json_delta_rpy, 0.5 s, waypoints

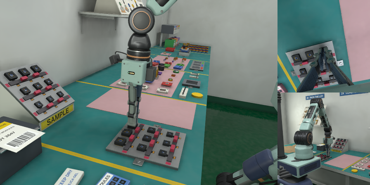R 511 163 34, 1 1 -100, 1 -100 -1, 4. Base. Camera 330 708 330, 28 -90 -34, -94 -32 8

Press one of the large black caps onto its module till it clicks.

{"arm": {"position": {"x": 0.4, "y": 1.1, "z": -0.6}, "rotation": {"roll": -0.3, "pitch": -0.1, "yaw": 0.0}, "grip": 0.04}}
